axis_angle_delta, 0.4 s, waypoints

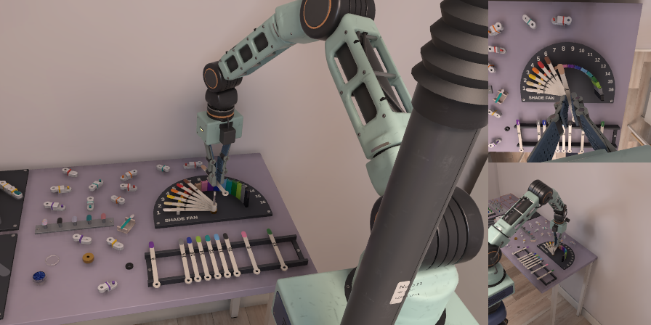R 583 148 891, -2 0 -100, 27 -96 -1, 9. Base. Camera -345 382 1626, 77 -25 -58, -25 -96 9

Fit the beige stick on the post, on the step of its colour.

position: 2.7 1.9 -0.5; rotation: 0.26 -0.96 -0.12 0.8; gripper: 0.0
base: 0.0 0.0 0.0
